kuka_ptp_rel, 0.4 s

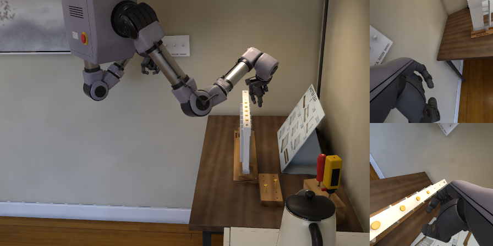R joints 20 20 99 54 -90 -60, 547 -287 269, 19 -1 -98, 37 93 7, 12, tips 15 27 125, 22 65 125, 5 43 74, -11 40 66, -27 38 59. L joints -3 3 139 0 -106 0, 370 285 306, -12 5 -99, -99 0 12, 9, tips 15 -29 108, 22 -63 109, 5 -43 74, -11 -40 66, -27 -37 60. Torso joints 673. Base. Camera -661 -1457 853, 54 76 -37, 81 -59 -3

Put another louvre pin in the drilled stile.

R: PTP_REL {A1 -11.59, A2 11.47, A3 -0.88, A4 3.80, A5 16.68, A6 6.58}
L: PTP_REL {A1 -0.02, A2 -0.09, A3 0.01, A4 -0.06, A5 0.01, A6 -0.06}
L: GRIP(9.1)
